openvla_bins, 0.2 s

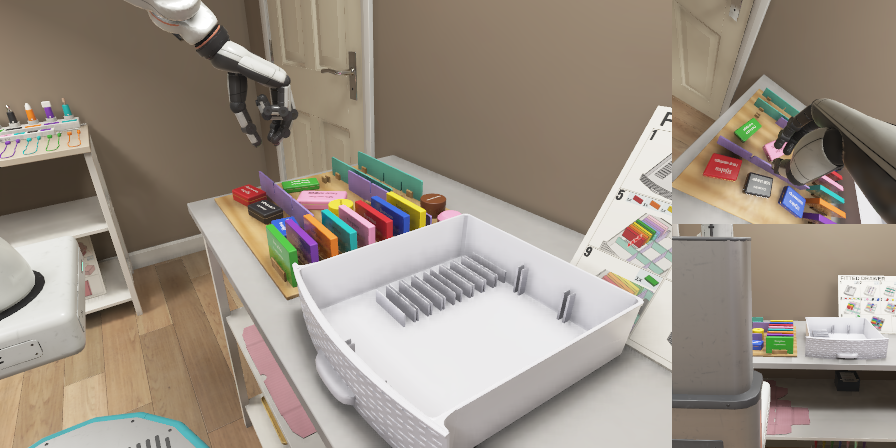R -148 -184 890, 5 89 45, 88 -25 40, 16, tips 22 48 177, 33 85 178, 9 85 178, -14 57 94, -31 55 84. Base. Camera 406, -5 -89 -45

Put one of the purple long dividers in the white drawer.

128 128 128 128 128 128 30 128 128 128 128 128 128 128 128 128 128 128 128 128 128 128 141 134 128
